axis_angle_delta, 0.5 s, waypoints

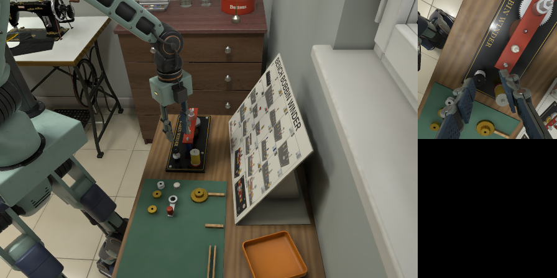R 335 294 913, -1 -1 -100, 40 92 -1, 42. Base. Camera 766 -279 1512, -37 65 -67, 89 46 -4

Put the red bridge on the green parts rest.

position: -2.0 10.0 -1.9; rotation: 0.01 -0.01 -1.00 43.1
base: 0.0 0.0 0.0
